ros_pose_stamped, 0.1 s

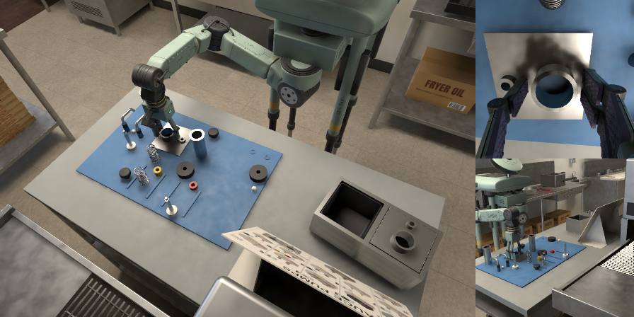R 550 -344 940, 0 0 -100, 13 -99 0, 66. Base. Camera 1031 275 1774, -49 -33 -81, -50 86 -5
pose: {position: {x: 0.5496, y: -0.3444, z: 0.9396}, orientation: {x: 0.998, y: 0.063, z: 0.001, w: 0.001}}
gripper: {position: 0.0655}
base: {forward: 0.0000, left: 0.0000, turn_left: 0.000}

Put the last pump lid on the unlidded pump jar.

pose: {position: {x: 0.5495, y: -0.3435, z: 0.9404}, orientation: {x: 0.998, y: 0.063, z: 0.002, w: 0.001}}
gripper: {position: 0.0395}
base: {forward: 0.0000, left: 0.0001, turn_left: 0.000}
